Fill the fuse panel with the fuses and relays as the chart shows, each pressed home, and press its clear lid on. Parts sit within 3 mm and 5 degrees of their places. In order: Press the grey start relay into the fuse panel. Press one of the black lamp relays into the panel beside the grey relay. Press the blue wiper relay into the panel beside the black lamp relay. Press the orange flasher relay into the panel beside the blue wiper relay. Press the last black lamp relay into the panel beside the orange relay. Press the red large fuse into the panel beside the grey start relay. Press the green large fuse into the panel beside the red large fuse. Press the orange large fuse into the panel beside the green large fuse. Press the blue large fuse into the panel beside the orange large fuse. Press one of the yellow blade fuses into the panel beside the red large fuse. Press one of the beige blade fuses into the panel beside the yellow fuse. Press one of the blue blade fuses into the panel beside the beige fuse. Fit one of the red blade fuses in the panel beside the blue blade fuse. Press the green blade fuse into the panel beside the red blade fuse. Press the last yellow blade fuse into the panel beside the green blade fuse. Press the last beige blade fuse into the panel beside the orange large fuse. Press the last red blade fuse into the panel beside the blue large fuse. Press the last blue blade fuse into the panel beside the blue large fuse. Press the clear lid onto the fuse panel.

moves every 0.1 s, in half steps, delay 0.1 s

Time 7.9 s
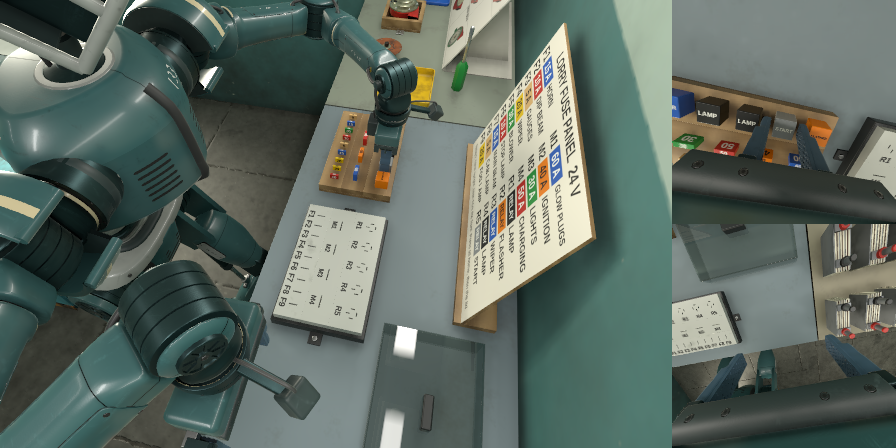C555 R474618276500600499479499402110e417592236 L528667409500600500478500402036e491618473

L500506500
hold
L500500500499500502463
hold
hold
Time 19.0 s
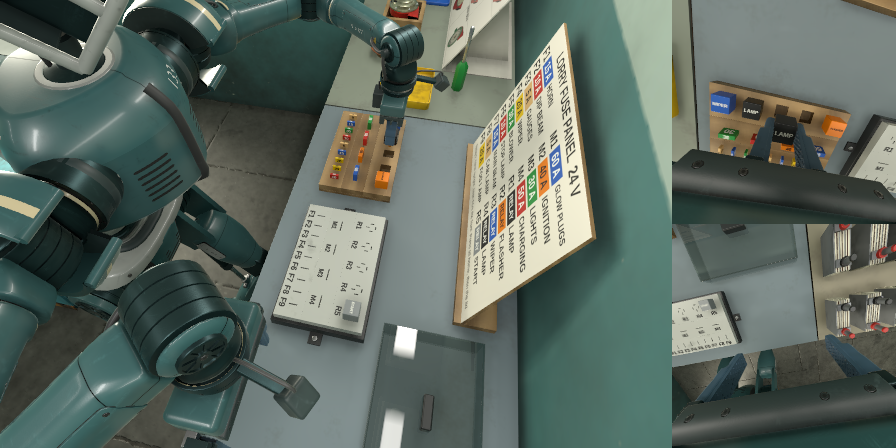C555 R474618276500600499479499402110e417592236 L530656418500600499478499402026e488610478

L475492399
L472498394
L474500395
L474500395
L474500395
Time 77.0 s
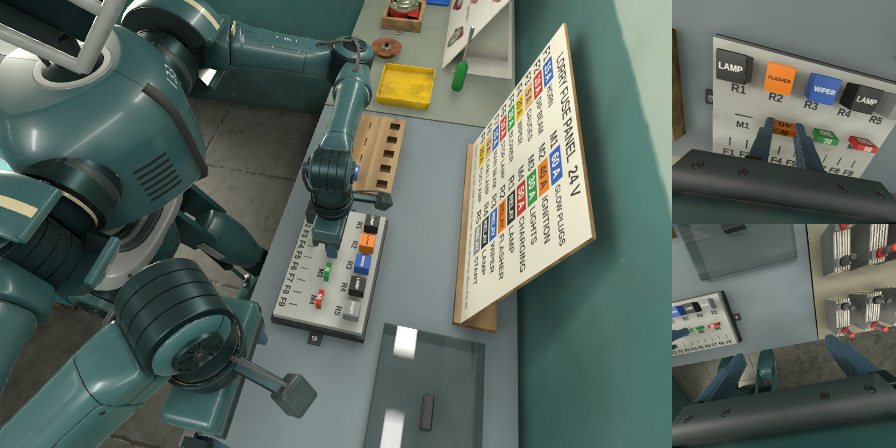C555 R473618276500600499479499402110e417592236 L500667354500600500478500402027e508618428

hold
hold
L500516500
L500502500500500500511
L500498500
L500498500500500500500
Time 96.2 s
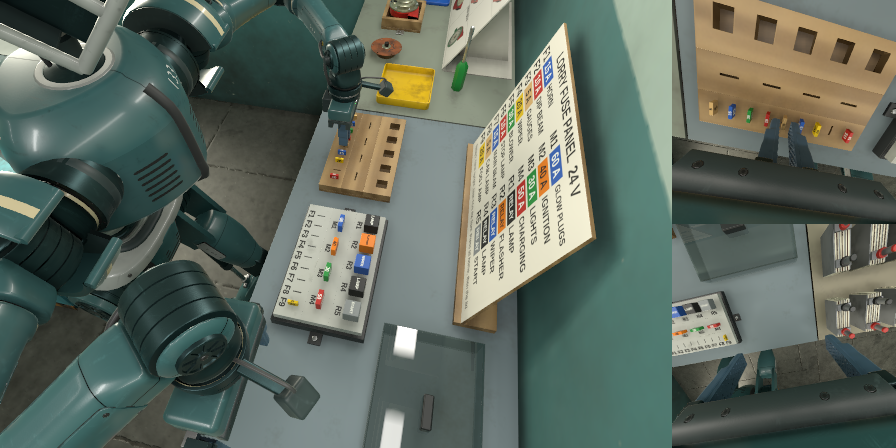C555 R474618276500600499479499402110e417592236 L505666426499600500478500402014e470608492

L500520500
L500518500
hold
hold
L501500498
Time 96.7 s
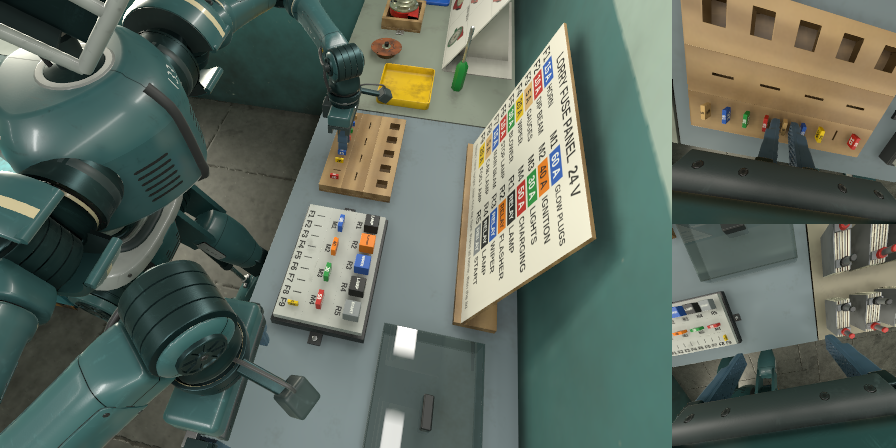C555 R474618276500600499479499402110e417592236 L505670426499600500478500402014e471609492

L500500500500500500486
L500500500
hold
hold
hold
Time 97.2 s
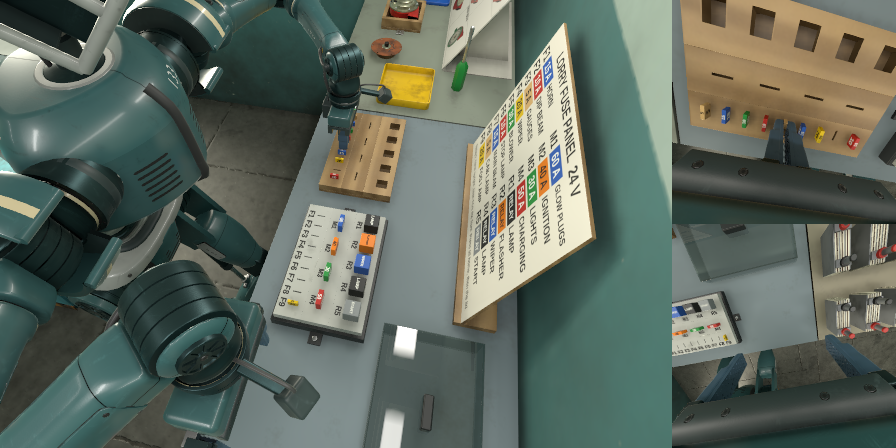C555 R474618276500600499479499402110e417592236 L505670426499600500478500402004e471610492

hold
L500492500
L500476500
L499458491
L496446477
L489454449
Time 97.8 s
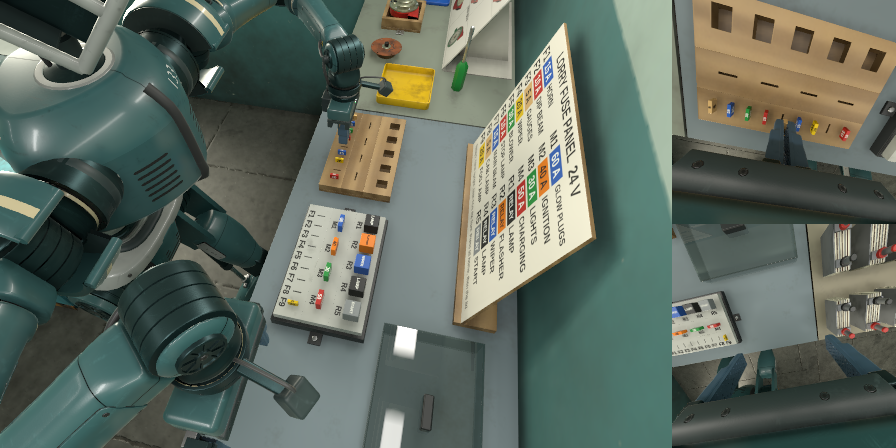C555 R474618276500600499479499402110e417592236 L505664425500600500478500402004e471609492

L480476419e568506452
L475494399e583518430
L473500392e585518418
L471500392498500499500e579520405
L473500392e572518401
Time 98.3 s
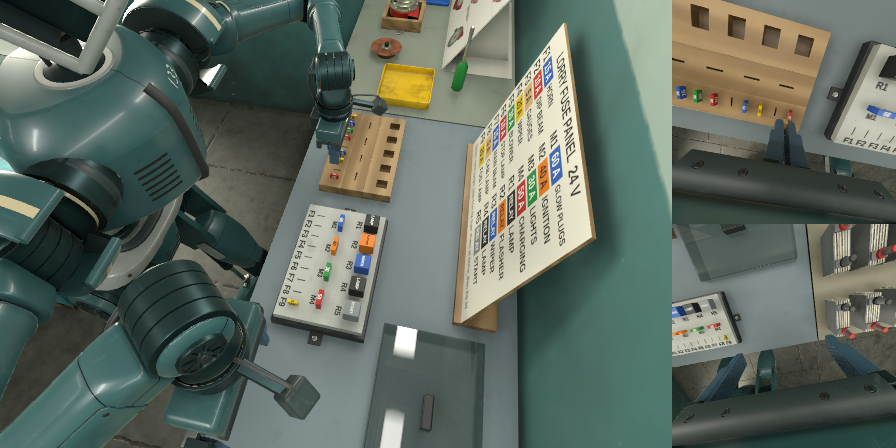C555 R474618276500600499479499402110e417592236 L499659402499600500478500402004e489611477

L473500392
L473500392
L473498392
L472500394
L472500394
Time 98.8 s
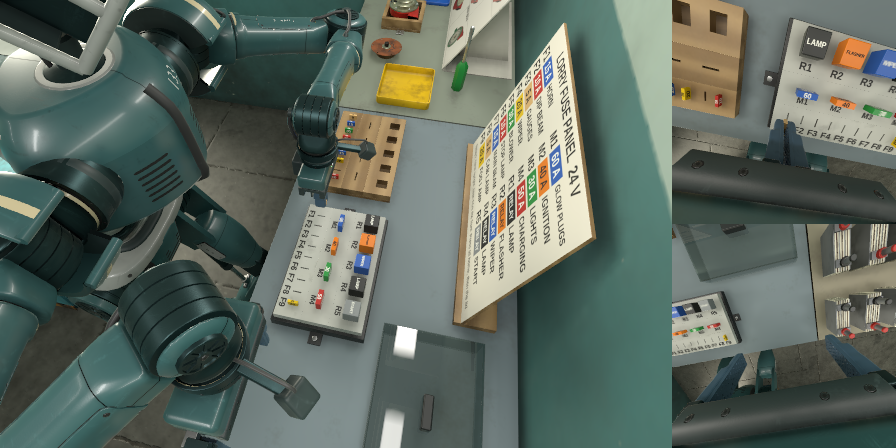C555 R474618276500600499479499402110e417593236 L493659373500600501478500402004e505615448

L473498392
L473498392
L472500394
L473502397
L475508404
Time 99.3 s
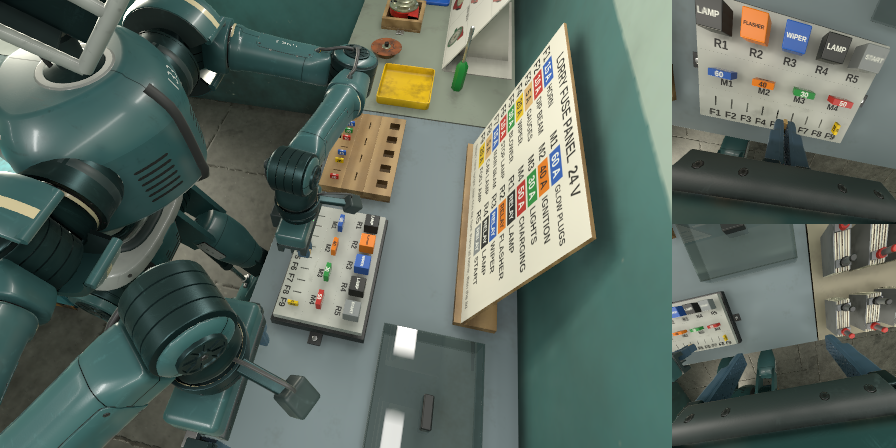C555 R474618276500600499479499402110e417593236 L486659344499600501478501402004e508615417

L482518427
L490530462
L498528489
hold
L500502500
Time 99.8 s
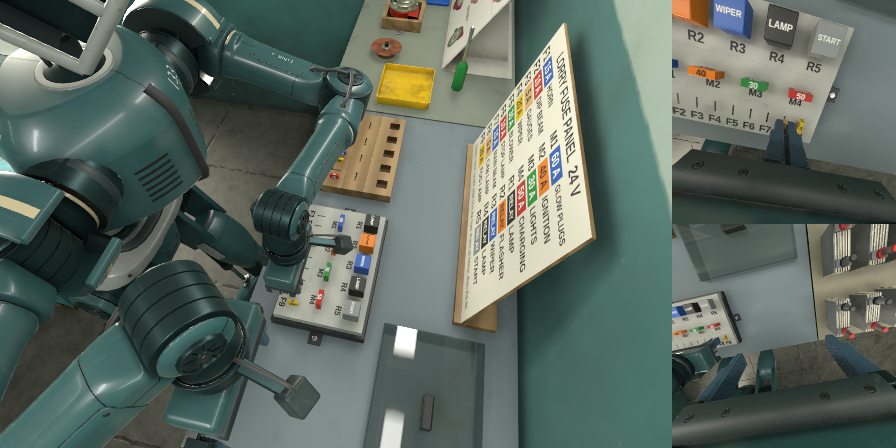C555 R474618276500600499479499402110e417593236 L483664332500600500478500402004e505617402

hold
L500500500
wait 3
L500504500
L500508500
L500510500
L499512502
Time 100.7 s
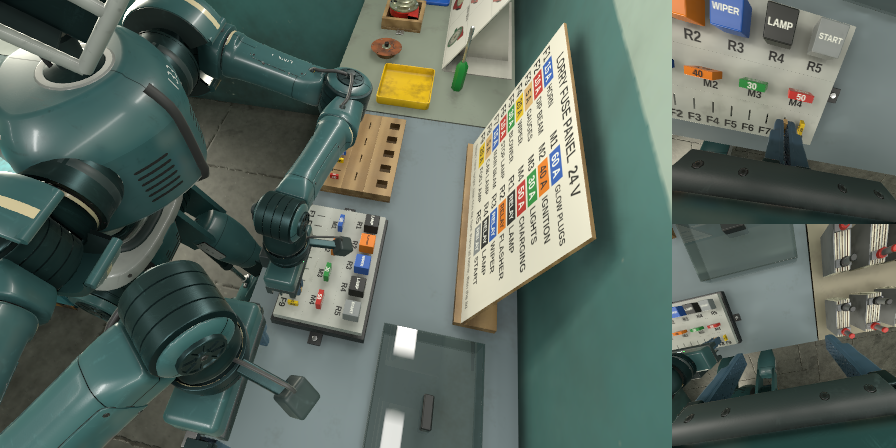C555 R474618276500600499479499402110e417593236 L483665332500600500478500402004e505618402

L500516500
L500522500
L500530500
L500534500
L500532500
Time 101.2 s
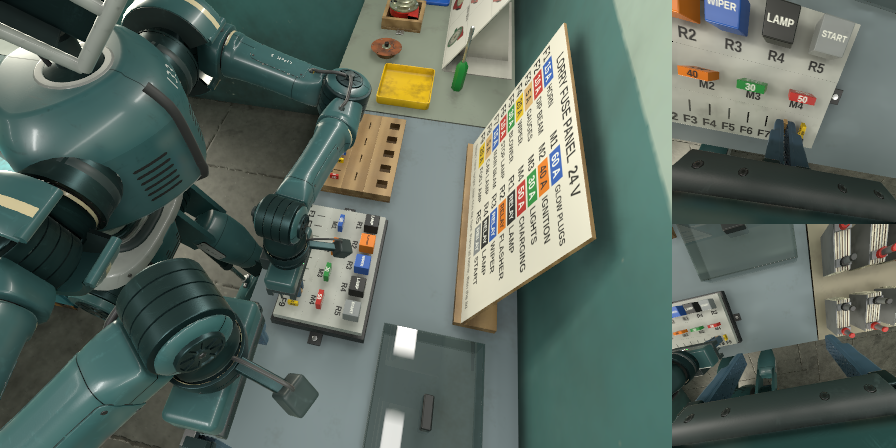C555 R473618276500600499479499402110e417592236 L483668332500600500478500402004e505618402

hold
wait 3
L500514500
L500502500502500501510
L500498500
hold
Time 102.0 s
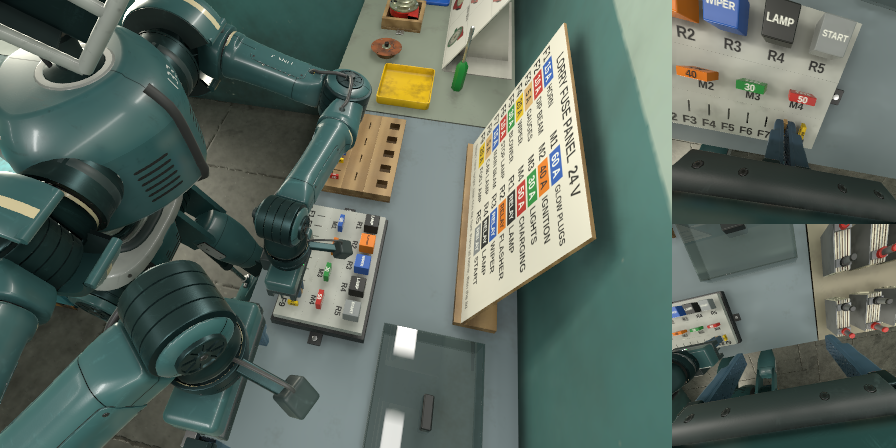C555 R474618275500600499479499402110e417593236 L483668332500600501478500402006e505619402

hold
L500498500
L500484500
L502468507
L508464531
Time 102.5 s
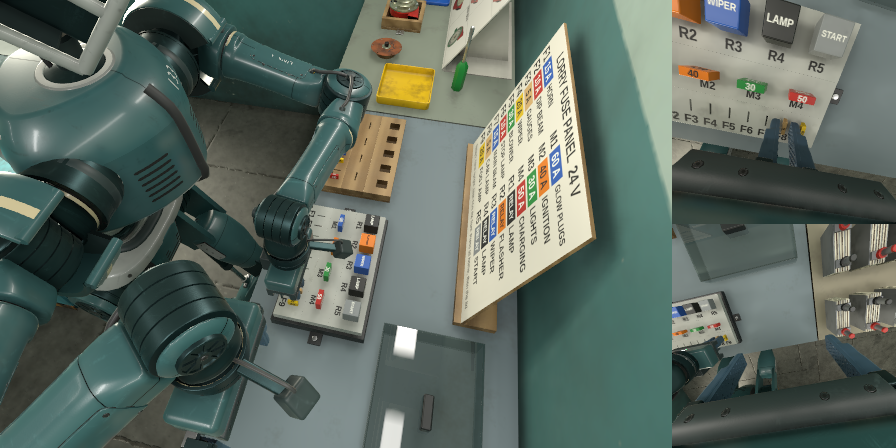C555 R474618276500600499479499402110e417593236 L483666332499600501478501402014e505618402

L516468561
L524482587
L525496601e513508600
L526504605
L527506608500500500500
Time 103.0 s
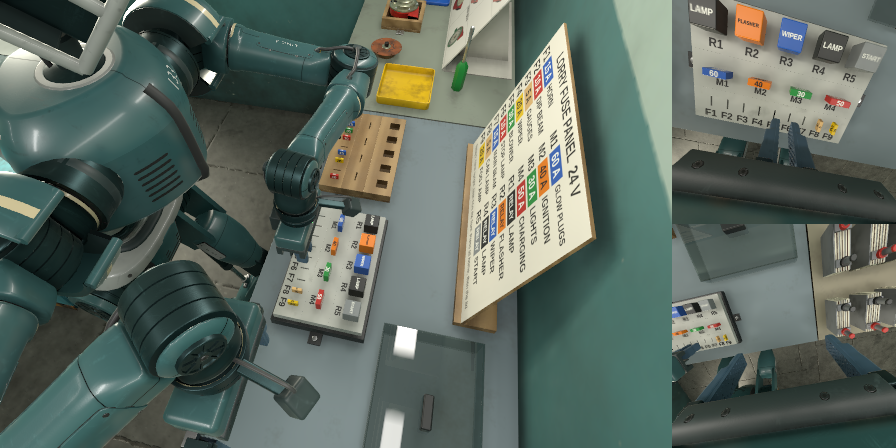C555 R474618276500600499479499402110e417593236 L487660349500600500478500402014e508615419

L528506606
L528506606
L528504606
L527504608
L527504608
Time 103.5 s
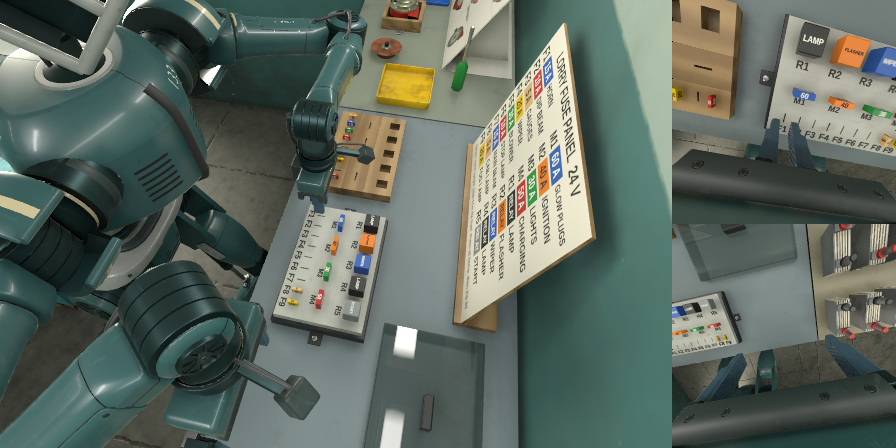C555 R474618276500600499479499402110e417593236 L494661377500600499478499402014e504616451

L527504608
L528506606
L528506606
L525506601
L522508591
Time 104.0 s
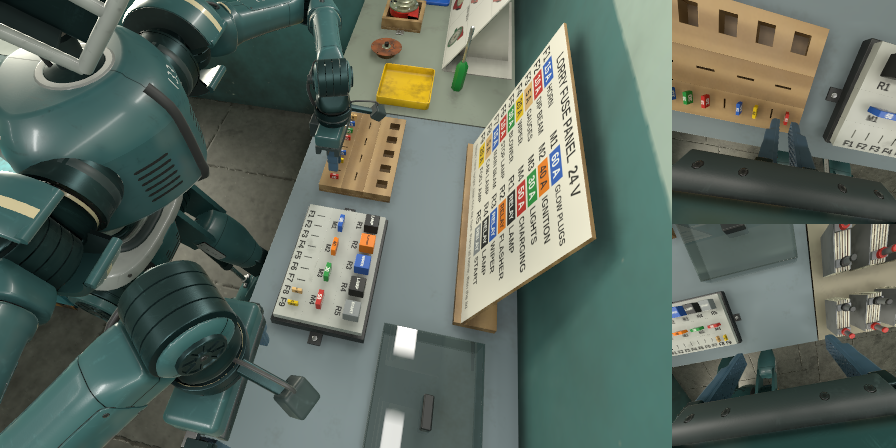C555 R474618276500600499479499402110e417593236 L500662406500600499478499402014e487612479

L516518563
L509526533
L502520511502500501500
hold
L500500500
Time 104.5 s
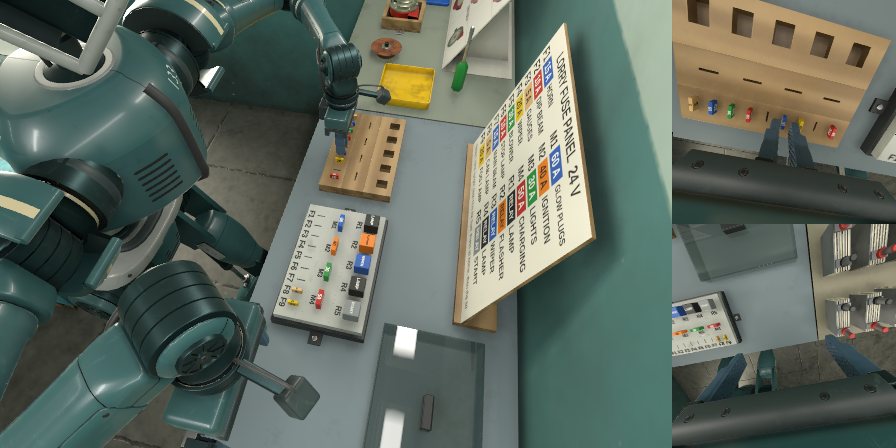C555 R474618276500600499479499402110e417593236 L504666420500600499478499402014e475610489

hold
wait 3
L500508500
L500514500
L500518500
L500518500
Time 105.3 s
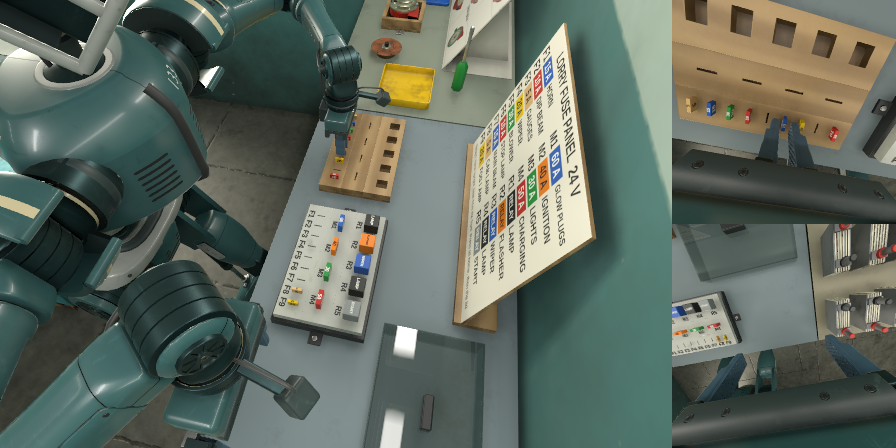C555 R474618276500600499479499402110e417592236 L504668420500600500478500402014e475610489

hold
L500504500
hold
L500500500500500500486
hold
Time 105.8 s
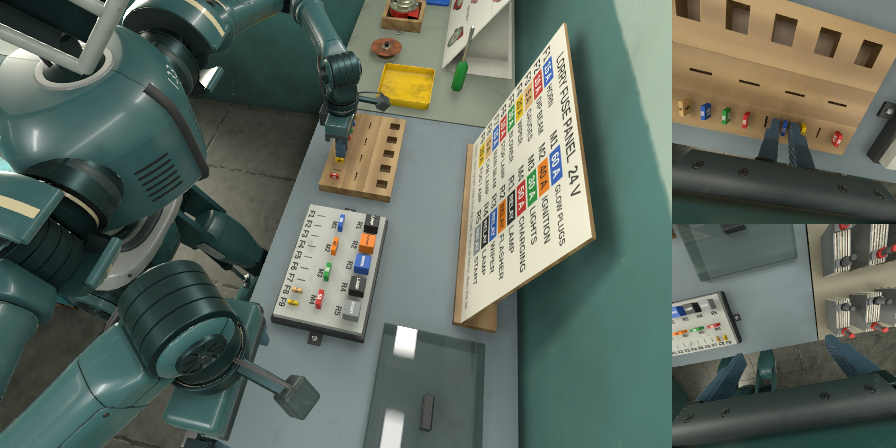C555 R474618276500600499479499402110e417592236 L504670420500600500478500402013e475611489

hold
hold
L500492500
L500476500
L499460491
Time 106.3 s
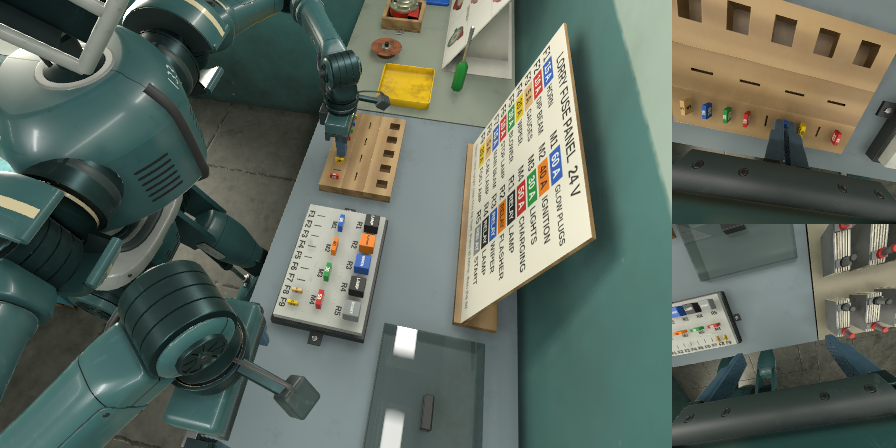C555 R474618276500600499479499402110e417593236 L504669420500600500478500402004e475611489

L496446477
L488454451
L480474419e567506443
L475494399e581510423
L473500392
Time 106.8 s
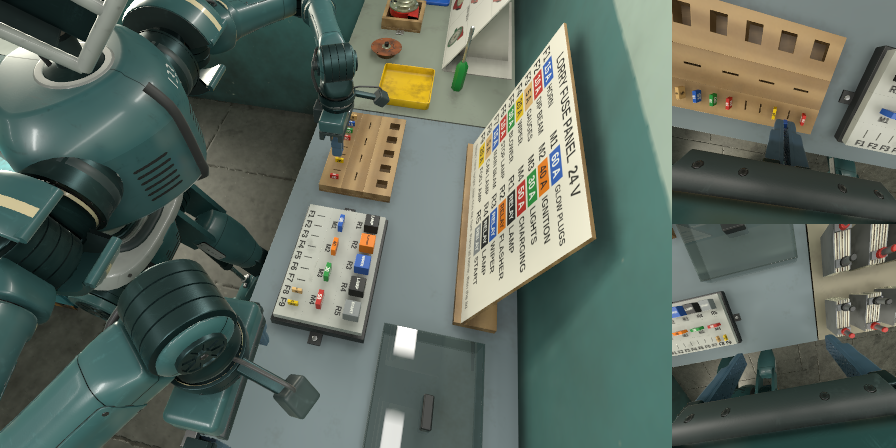C555 R474618276500600499479499402110e417592236 L501659407500600500478500402004e484610482

L472500394
L473498392
L473500392
L473500392
L472498394
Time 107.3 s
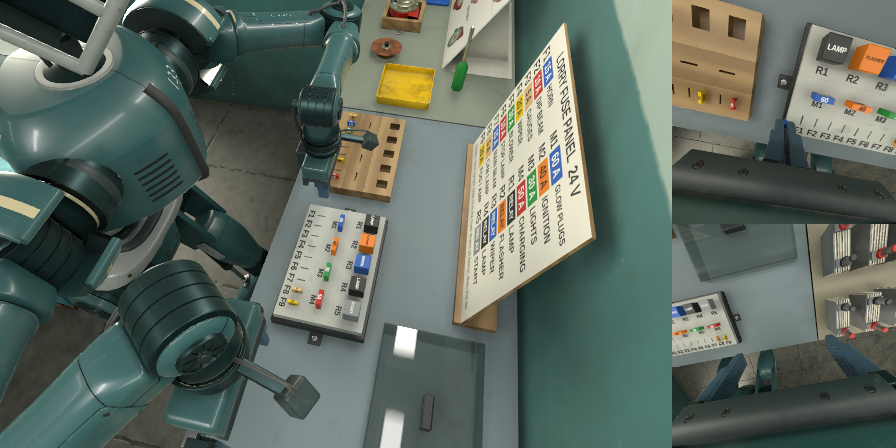C555 R474618276500600499479499402110e417593236 L494659379499600501478501402004e503614454

L472498394
L472500394
L472500394498500499500
L473502399
L476508406
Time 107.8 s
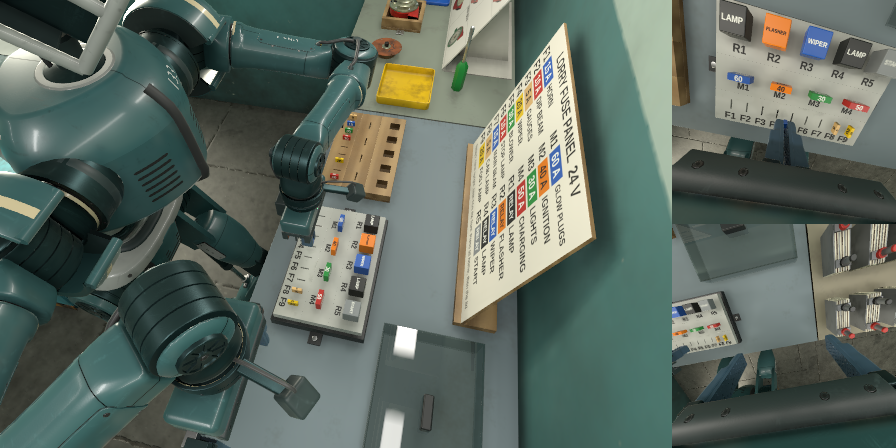C555 R474618276500600499479499402110e417593236 L487659350500600501478501402004e509615423

L483518428
L491528461
L496526488
L498514499
L500504500
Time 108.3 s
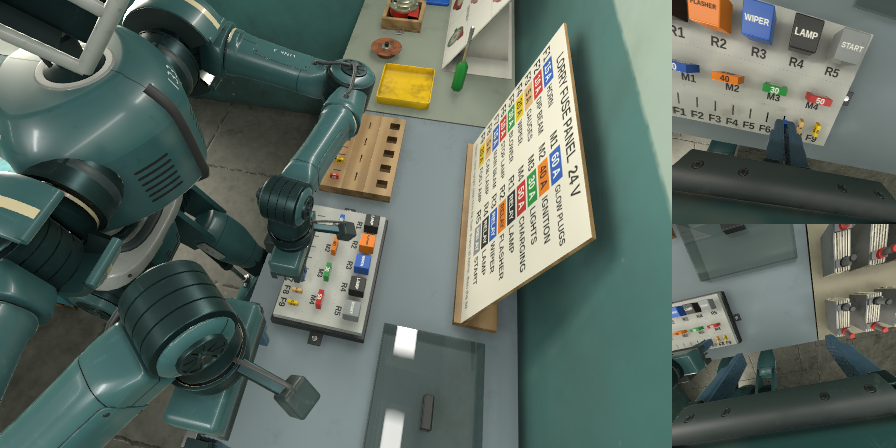C555 R474618276500600499479499402110e417593236 L484664338500600500478500402004e506617408

hold
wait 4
L499504502
L501508503
L500510500
L500512500
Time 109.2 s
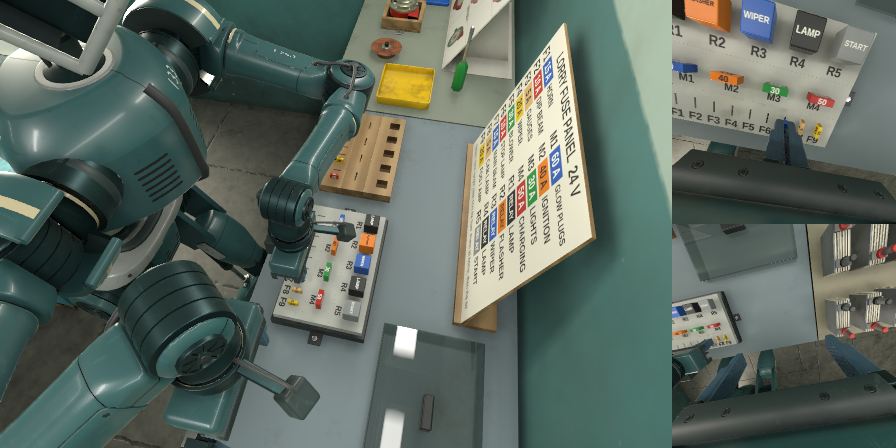C555 R474618276500600499479499402110e417593236 L484665338500600500478500402004e506618408

L500516500
L500522500
L500530500
L500536500
hold
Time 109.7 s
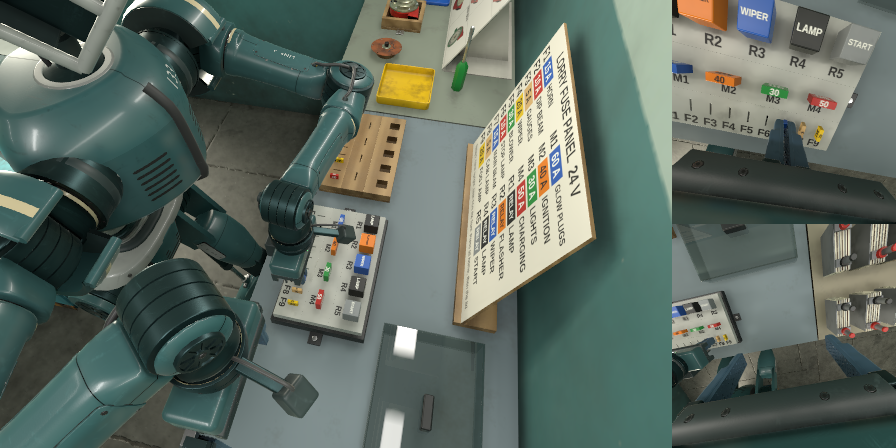C555 R473618276500600499479499402110e417592236 L484667338500600500478500402004e506619408

hold
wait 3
L500514500
L500502500500500500510
L500498500
hold
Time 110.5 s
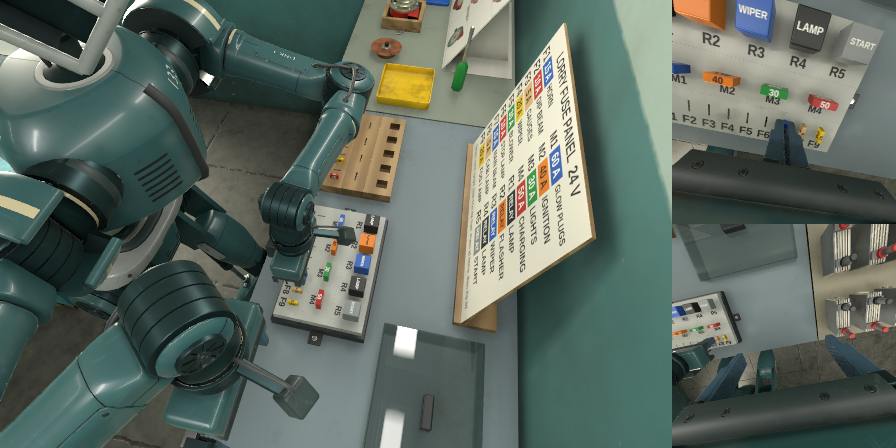C555 R474618275500600499479499402110e417593236 L484668338500600500478500402004e506619408

hold
hold
hold
L499498502
L499486502
